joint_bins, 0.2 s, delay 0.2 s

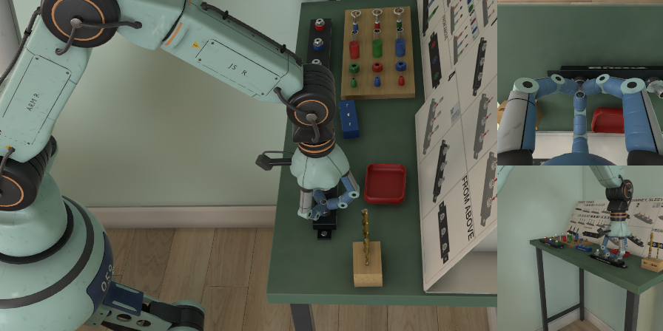R joints -2 22 100 0 48 -56, 477 15 27, 0 0 -100, 53 85 0, 6, tips 0 -11 132, 9 6 132, -9 6 132. Torso joints 191. Camera 552 -797 958, -16 70 -70, 99 8 -15

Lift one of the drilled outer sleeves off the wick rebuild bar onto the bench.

128 124 126 128 134 128 8 128 128 128 128 128 128 128 128 128 128
